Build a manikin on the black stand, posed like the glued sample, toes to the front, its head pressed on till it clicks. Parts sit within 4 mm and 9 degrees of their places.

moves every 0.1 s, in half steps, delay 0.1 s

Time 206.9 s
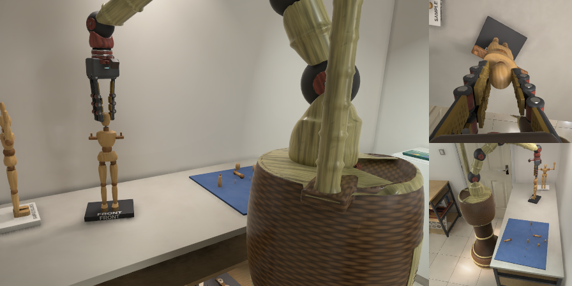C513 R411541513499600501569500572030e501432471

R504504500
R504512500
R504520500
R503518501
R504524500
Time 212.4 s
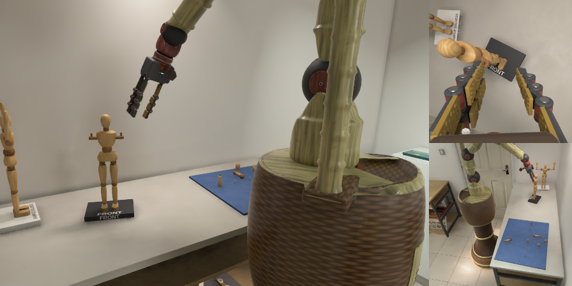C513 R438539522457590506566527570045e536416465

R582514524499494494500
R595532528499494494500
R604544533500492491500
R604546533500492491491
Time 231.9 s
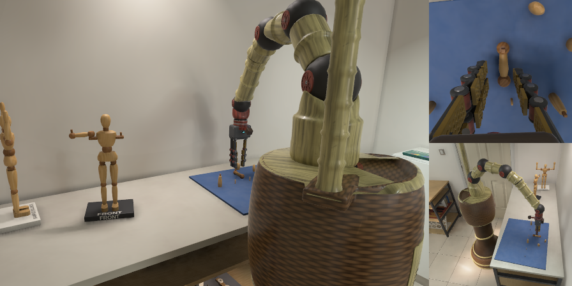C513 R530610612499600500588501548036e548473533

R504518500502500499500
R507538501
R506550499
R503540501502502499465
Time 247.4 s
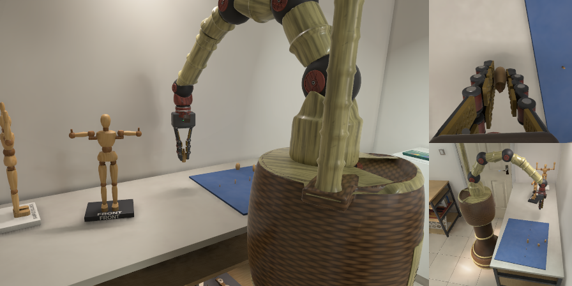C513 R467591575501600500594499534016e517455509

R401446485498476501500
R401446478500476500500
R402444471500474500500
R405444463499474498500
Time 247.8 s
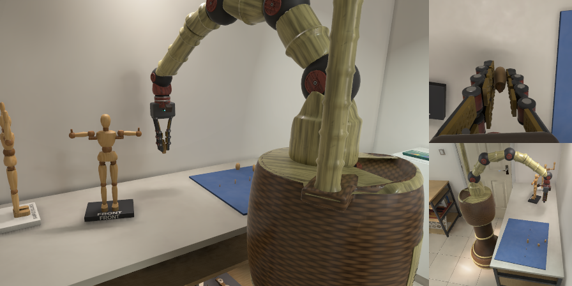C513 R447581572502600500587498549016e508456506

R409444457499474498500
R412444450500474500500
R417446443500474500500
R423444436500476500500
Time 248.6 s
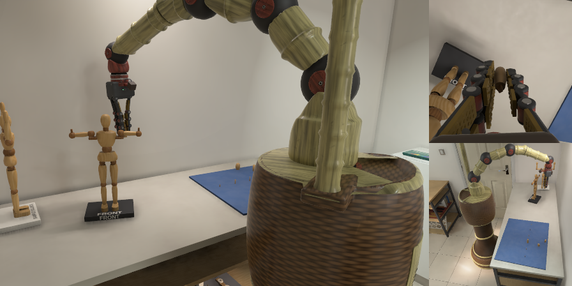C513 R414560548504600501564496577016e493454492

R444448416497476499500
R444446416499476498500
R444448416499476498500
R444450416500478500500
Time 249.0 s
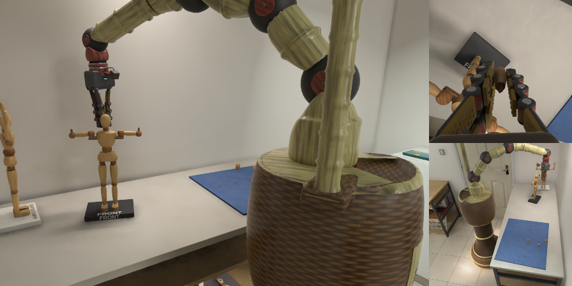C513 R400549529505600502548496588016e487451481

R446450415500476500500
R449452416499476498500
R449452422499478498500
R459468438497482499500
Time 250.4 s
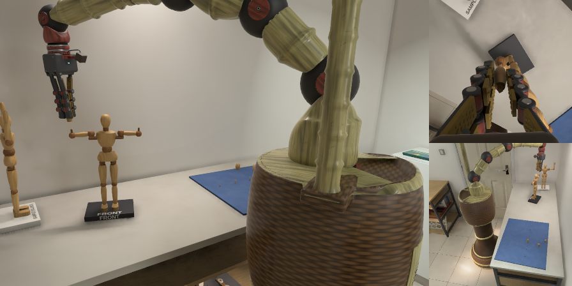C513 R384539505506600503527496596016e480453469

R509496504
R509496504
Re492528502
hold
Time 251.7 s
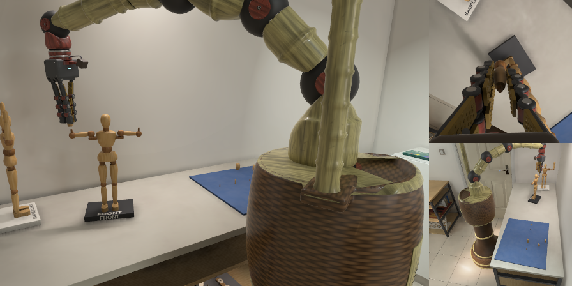C513 R384543506505600502528497596016e480454470

R506504499
R506504499
R505502502
R505504502
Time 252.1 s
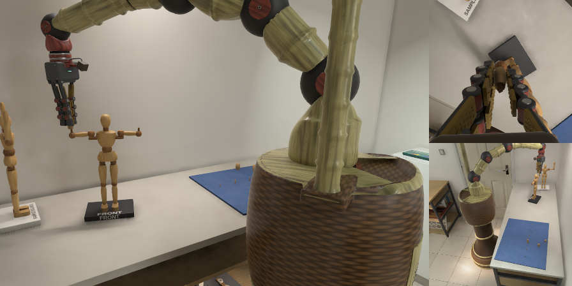C513 R384545506505600502528497596016e480454470

R505504502
R504506500
R506506499
R506506499
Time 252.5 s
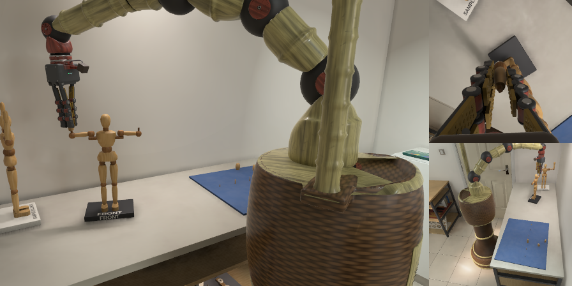C513 R385546506505600502528497596016e480455470

R505502502
hold
hold
R504496500
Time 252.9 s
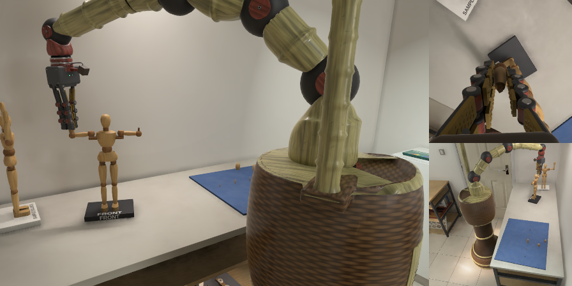C513 R385548506505600502528497596016e480455470

hold
hold
hold
R504496500500500500514
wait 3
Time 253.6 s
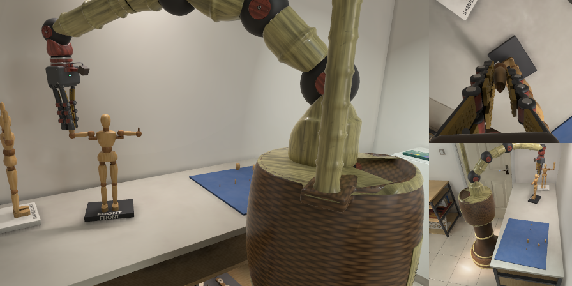C513 R385548506505600502528496596018e479455470

hold
hold
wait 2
R505466502
R508434503
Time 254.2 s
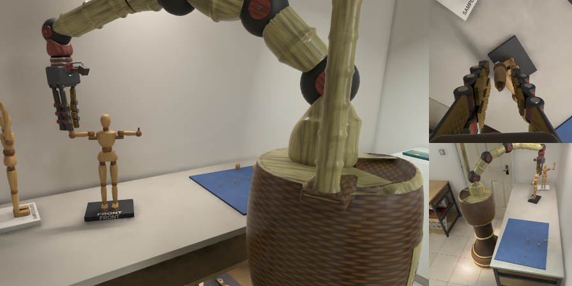C513 R385548506505600502528496596030e480455470

R518400509500504500500e507484505
R537396515500508500500e515476508
R558408531500516500500e531464513
R580430543498522501500e545456518
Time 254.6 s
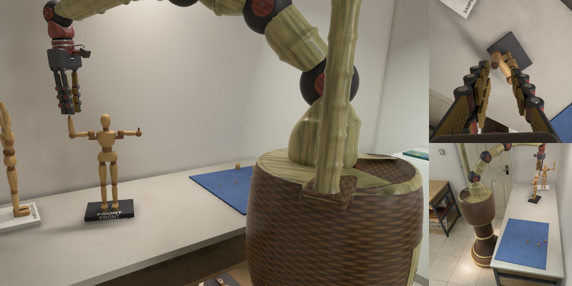C513 R388533508505600502531496595030e484448470

R597466554498526501500
R602494556500528500500
R602520556500530500500
R600532555500530500500
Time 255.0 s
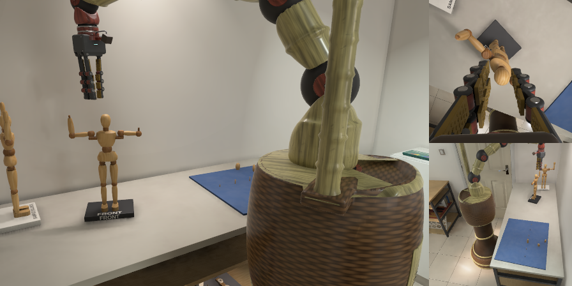C513 R407525519504600501548497588030e500434473

R600538555500528500500
R600538555500528500500
R600538555500528500500
R600538555500528500500
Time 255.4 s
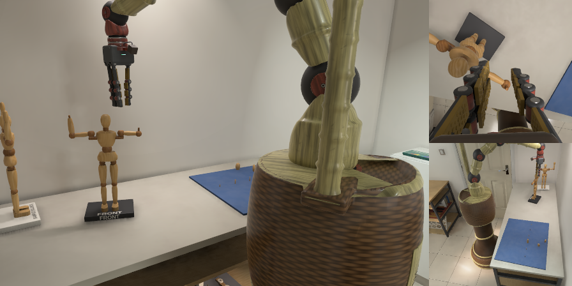C513 R424532529503600500563498578030e508431476

R599538553500528500500
R599538553500528500500
R599540553500528500500
R599540553502528499500
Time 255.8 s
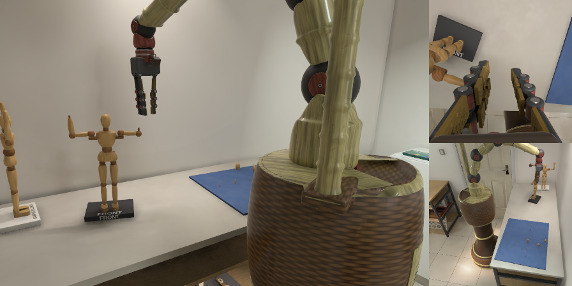C513 R443540540502600499577499564030e517428480

R597540554502528499500
R596538552502528499500
R599538553500528500500
R598538551500528500500
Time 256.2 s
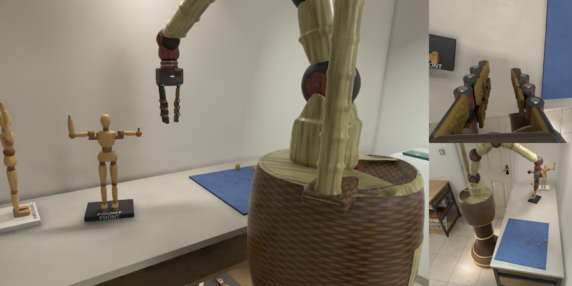C513 R464550553502600499589499545030e526428487

R598542551500528500500
R594540553502528499500
R596540552502528499500
R597540550502528499500
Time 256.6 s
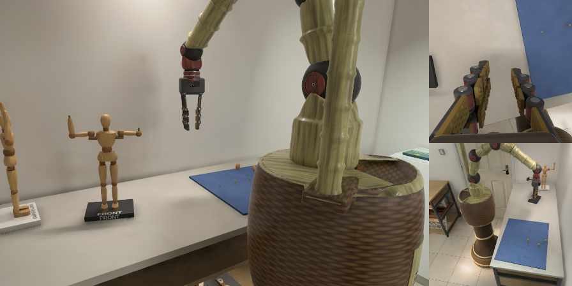C513 R484559564501600498596500527030e533431494

R597540550503528501500
R596538552503528501500
R596538552502528499500
R595538550502528499500
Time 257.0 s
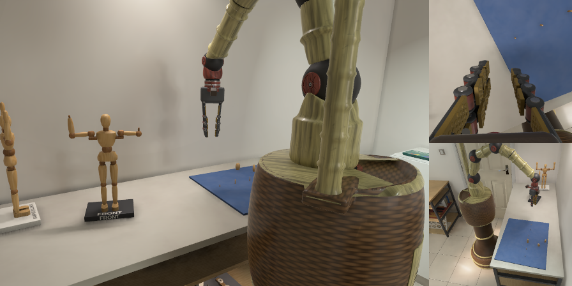C513 R503567575499600498600501508030e540435502

R595540550504528498500
R595538550504526498500
R595538550502526499500
R594538553502528499500
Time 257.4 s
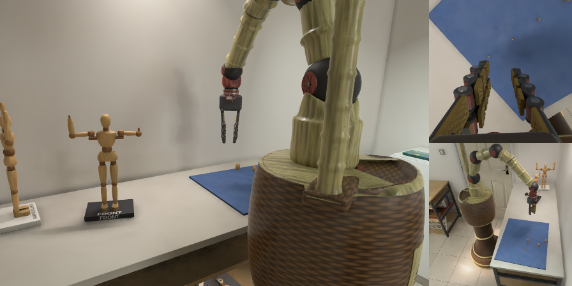C513 R520575585500600499600500491030e546439508

R594540553502528499500
R595540550504528498500
R595540550504528498500
R592542550504528498500
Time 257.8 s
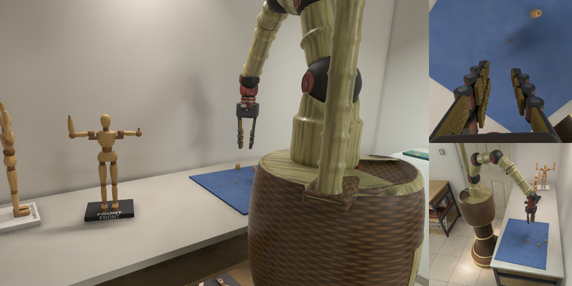C513 R539584596499600499596500472030e554447518

R586552546502526499500
R574562541502522499500
R552560527502516499500
R530550514
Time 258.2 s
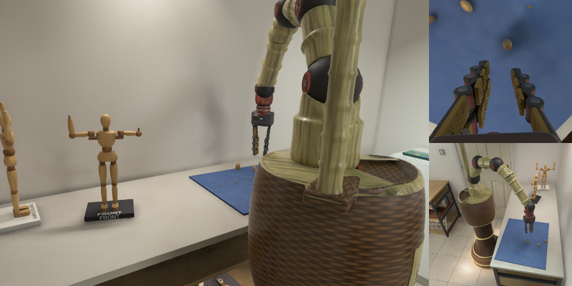C513 R556595606499600499589500455030e563457527

R509530504504502498500
R502516499
hold
R501500497
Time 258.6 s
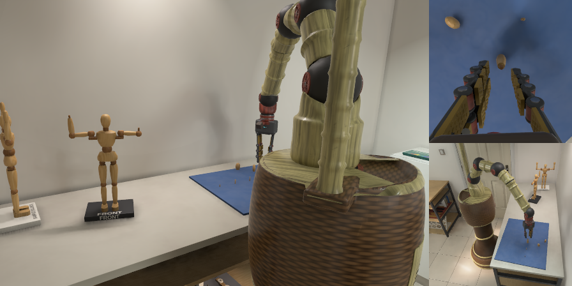C513 R560603608500600500588500452030e564463530

hold
hold
hold
hold
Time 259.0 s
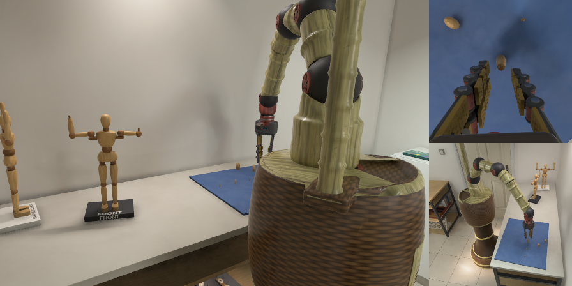C513 R560603608500600500588500452030e564463530

hold
R497494495
R496494493
hold
hold
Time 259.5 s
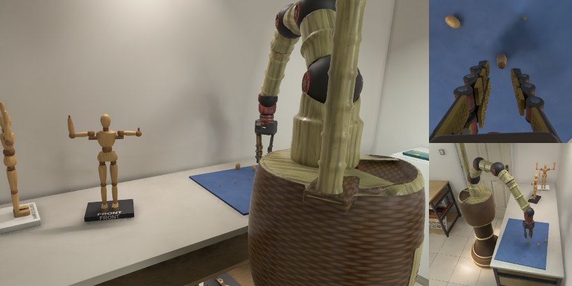C513 R559603608500600500588500452030e564463530

hold
R504516500
R507536501502500499500
R506554499
R503554501
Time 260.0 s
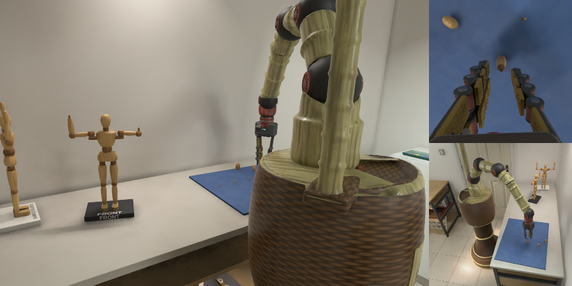C513 R560608608500600500588500452030e564468532

R501548497
R501536497503500501470
R501520497
R500510496
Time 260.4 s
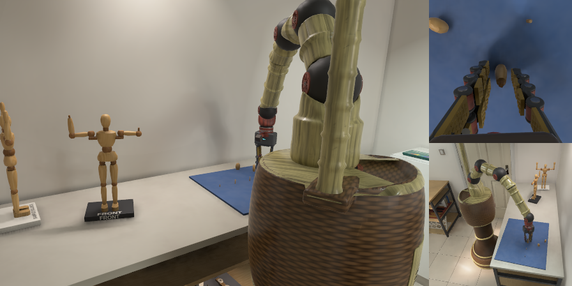C513 R560617609500600501588500452030e564473534

R501502497500500500500
hold
hold
hold
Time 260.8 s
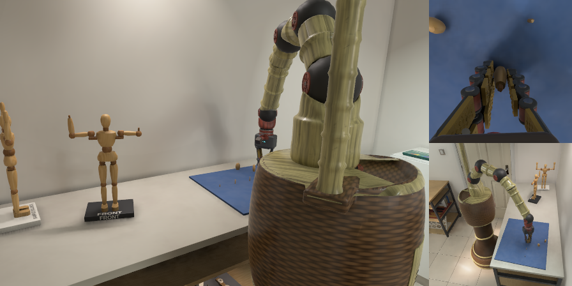C513 R560619609500600501588501452017e564474534

R501476497
R497454495
R481434485500502500500
R460432466
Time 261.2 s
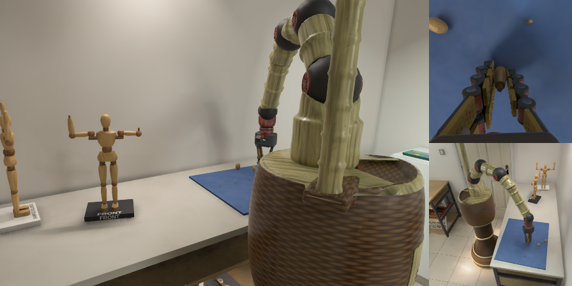C513 R560615609500600501588501452016e564471533

R435434452500504500500
R421440441498506501500
R414444436498506501500
R416444435496506502500
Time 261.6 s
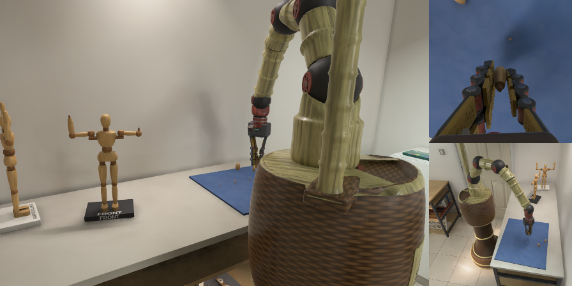C513 R549603600500600502586501449016e558459526

R416444435497506504500
R416446435497506504500
R414446436499506503500
R414444436498506501500
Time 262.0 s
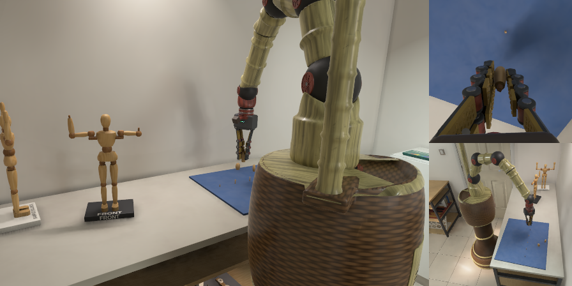C513 R532593588499600501584502446016e550448516

R414444436498506501500
R414444436496506502500
R414444436497506504500
R414444436499506503500
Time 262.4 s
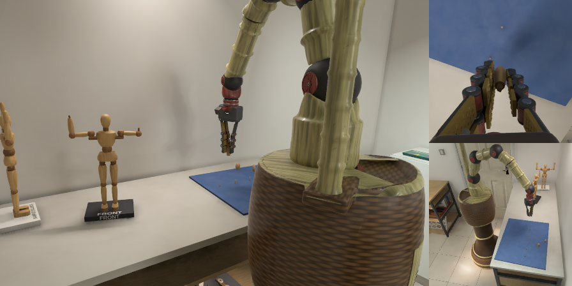C513 R514582575498600501582502442016e543439505

R414444436499506503500
R414442436498506501500
R412442437496506502500
R412444437
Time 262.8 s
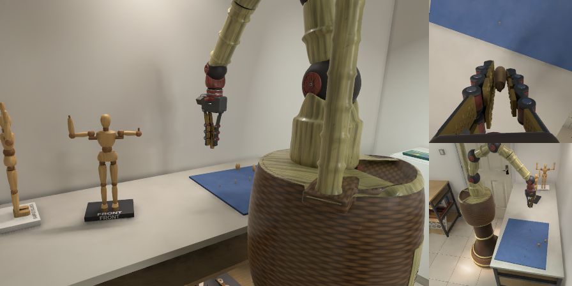C513 R497572562497600501579503439016e537431495

R414446436499506503500
R414444436499506503500
R414444436499506503500
R414444436499506503500
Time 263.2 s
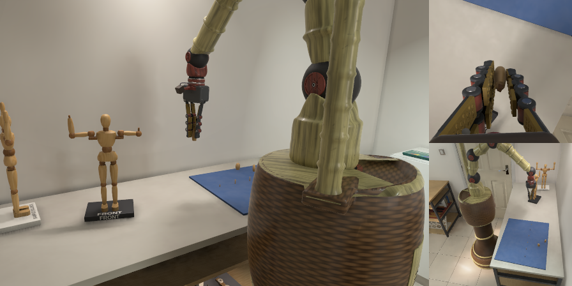C513 R478560548496600501576503435016e532425483

R412446437499506503500
R412444437497506504500
R414444436496506502500
R415444438498506501500
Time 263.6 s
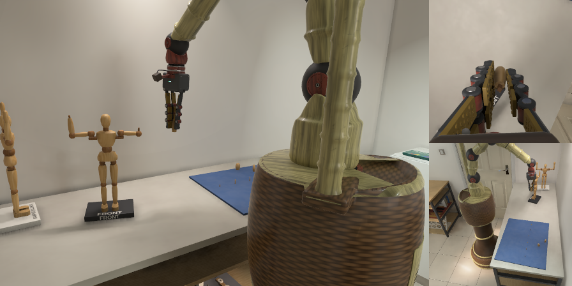C513 R460549536495600500573504432016e528422475

R416444440499506503500
R419450442
R433462451499504503500
R452480464
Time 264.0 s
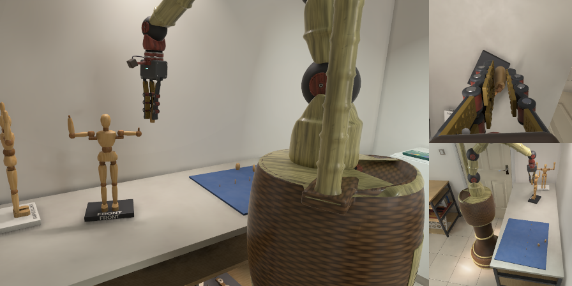C513 R445540525495600501571504430016e524420471

R474494480
R490502494
R500504500
R503500501
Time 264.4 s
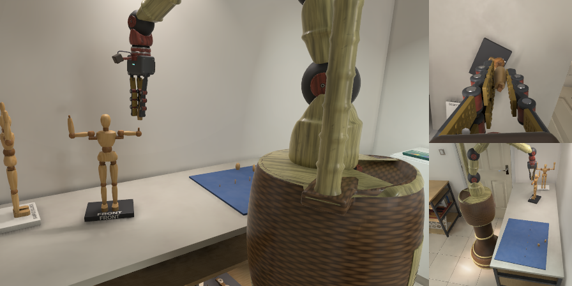C513 R438539519495600500570504429016e521421469

hold
hold
R502496499500502500500
R503498501
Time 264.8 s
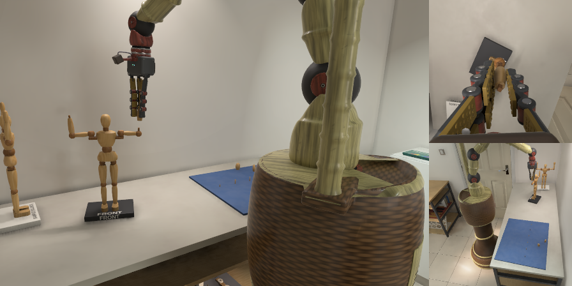C513 R438539519494600500570504429016e521421469

R503506501
R501514502499500503500
R500516500
R503514501
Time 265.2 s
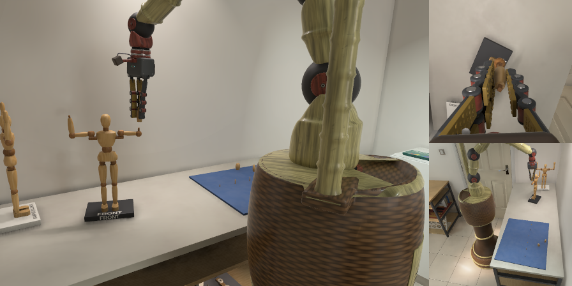C513 R437541519494600500570504428016e520422470

R503510501
R503510501
R503506501
R504506500
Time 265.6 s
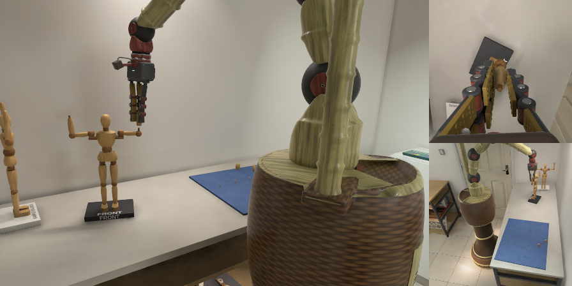C513 R437544520493600500570504428016e519423470

R503502501
R502504499
R502504499
R502504499
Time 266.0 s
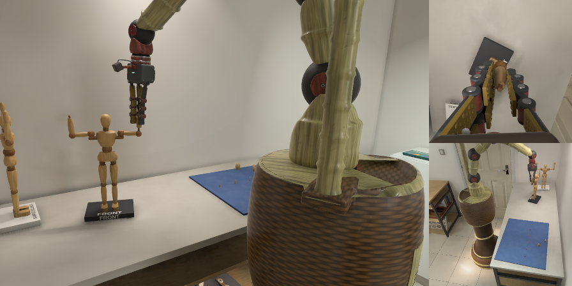C513 R437545520493600500570504429016e519423471

R502506499
R502506499
R502506499
R502502499
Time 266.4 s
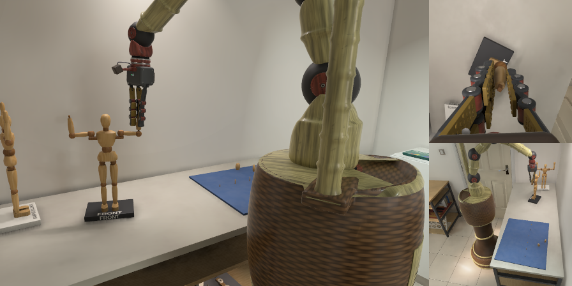C513 R437547519493600500570504429016e518424471

hold
R503498501
hold
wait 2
R504498500
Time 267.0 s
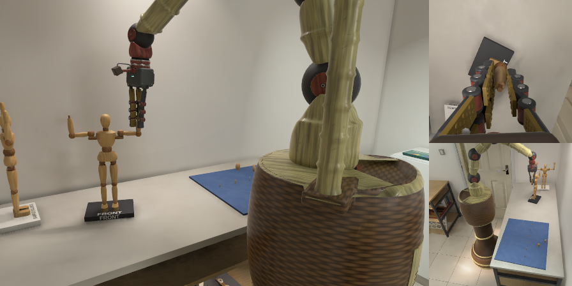C513 R437548519493600500570505429016e518424471

R505498502
R506498504
hold
hold
hold
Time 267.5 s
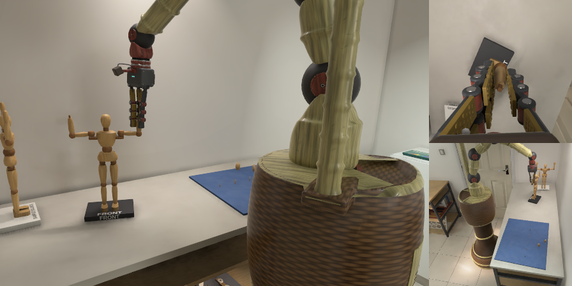C513 R437548520493600500570505429016e518424471

R504496500500500500515
hold
hold
hold
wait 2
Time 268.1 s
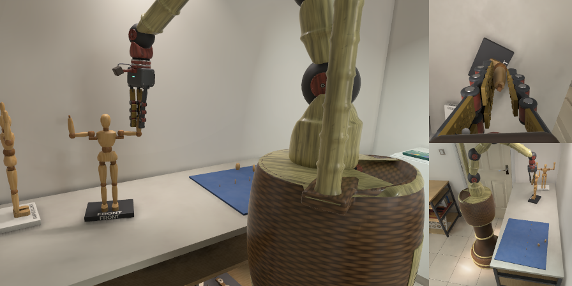C513 R437548520493600500570505429021e518424471

hold
hold
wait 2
R518490513500496500500
R536488531500492500500
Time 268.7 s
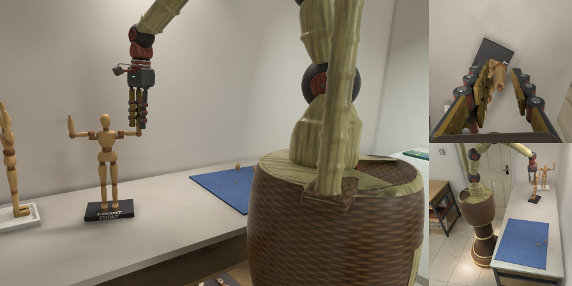C513 R437548520493600500570504429031e518424471

R558500553500486500500
R575522568499482498500
R581536576499480498500
R579540576502480499495
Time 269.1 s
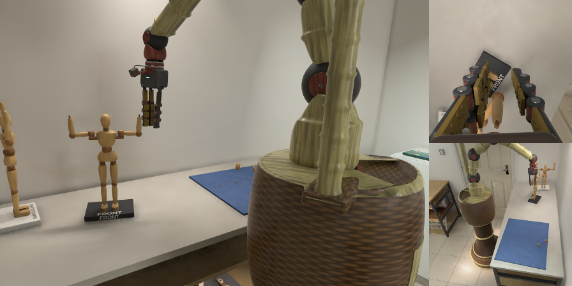C513 R451551533494600499578504438031e522425477

R578538575502480499500
R579538572502480499500
R580538574502480499500
R580538574502480499500
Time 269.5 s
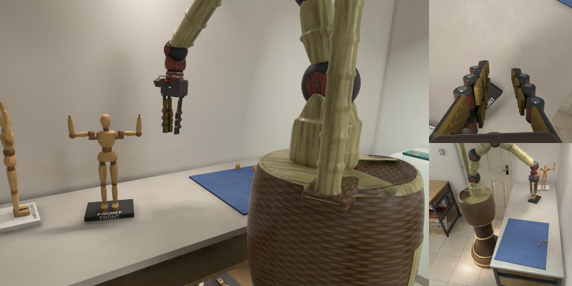C513 R464558546494600498585504448028e525427484

R580536574501480497500
R577536573503480496500
R577538573504480498500
R576538571502480499500
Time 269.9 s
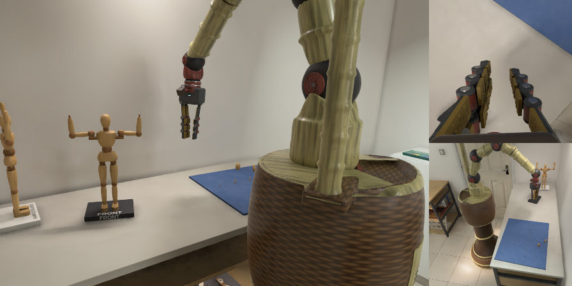C513 R479567562496600498592503460026e529432494

R579538572502480499500
R578538570504480498500
R577538573504480498500
R576536571504480498500
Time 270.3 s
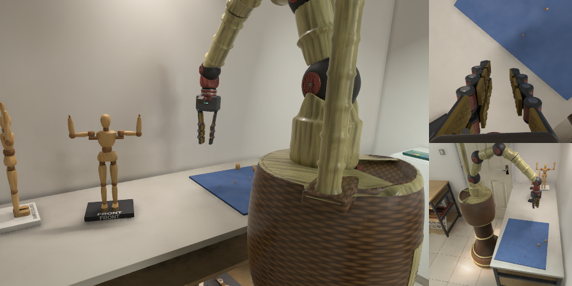C513 R495575577497600498596503473026e534438505

R576536571502480499500
R576536571504480498500
R576538571504480498500
R576538571504480498500
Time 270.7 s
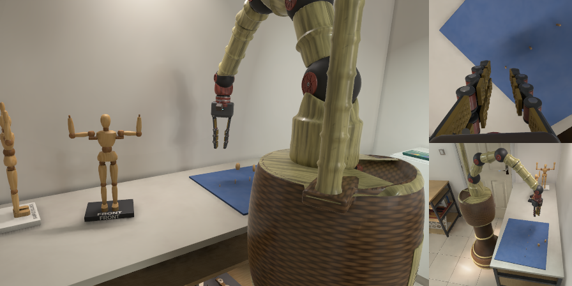C513 R510583592498600498599502487026e540446515

R577536573502480499500
R577536573504480498500
R576538571504480498500
R576538571504480500500
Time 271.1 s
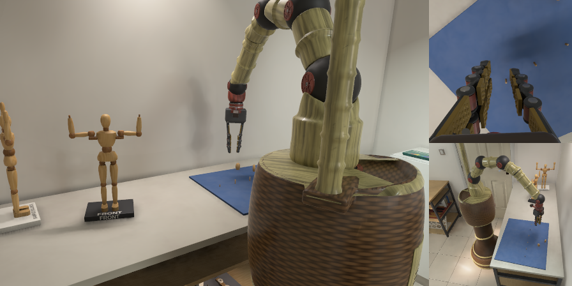C513 R526592607498600498600502501026e546457526

R576536571504480500500
R576536571504480498500
R574536570504480498500
R570536568504482498500
